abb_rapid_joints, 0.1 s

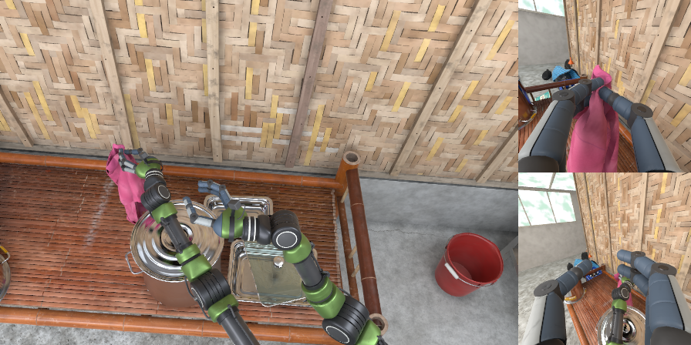R joints -59 109 36 41 -60 66, 450 496 833, 59 81 4, 81 -59 0, 35, tips 0 -27 146, 12 26 147, -12 26 146. L joints 38 86 27 46 -35 51, 826 801 498, 58 81 -7, 81 -58 0, 0, tips 0 -1 144, 12 -9 149, -12 -16 143. Torso joints 149. Camera -176 384 1783, 60 -3 -80, 4 -100 7
T_ROB_R: MoveAbsJ [-59.3,108.9,36.0,40.9,-59.8,66.4], vmax, fine, tool0;
T_ROB_R: g_MoveTo 35.2;
T_ROB_R: Set_thumb [0.0,-26.7,145.8];
T_ROB_R: Set_index [11.5,25.8,146.9];
T_ROB_R: Set_middle [-11.5,25.5,146.2];
T_ROB_L: MoveAbsJ [38.2,85.7,26.9,45.7,-34.5,50.9], vmax, fine, tool0;
T_ROB_L: g_MoveTo 0.0;
T_ROB_L: Set_thumb [0.0,-1.1,143.7];
T_ROB_L: Set_index [11.5,-9.5,149.0];
T_ROB_L: Set_middle [-11.5,-15.8,143.4];
Set_torso [148.7];

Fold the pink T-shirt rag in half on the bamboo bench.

T_ROB_R: g_MoveTo 34.8;
T_ROB_R: Set_thumb [0.0,-26.4,145.7];
T_ROB_R: Set_index [11.5,26.5,146.6];
T_ROB_R: Set_middle [-11.5,25.8,146.6];
T_ROB_L: MoveAbsJ [35.9,85.3,27.5,45.1,-34.5,51.5], vmax, fine, tool0;
T_ROB_L: Set_thumb [0.0,-25.9,126.8];
T_ROB_L: Set_index [11.5,22.5,132.0];
T_ROB_L: Set_middle [-11.5,-5.5,139.6];
